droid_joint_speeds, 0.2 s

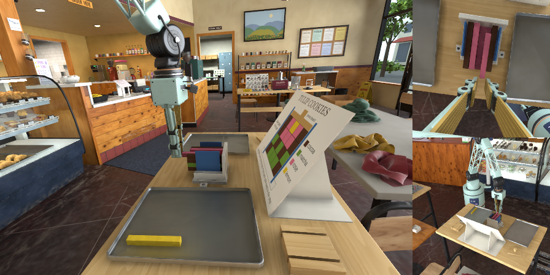R joints -24 29 112 0 38 58, 659 276 101, 0 0 -100, -55 -83 0, 21. Torso joints 58. Base. Camera 489 -356 367, 38 86 -33, 90 -42 -5

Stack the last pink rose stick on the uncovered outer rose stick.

[0.04, -0.05, 0.11, 0.00, -0.06, -0.04, 0.88, 0.000, 0.000, 0.000, 0.00]
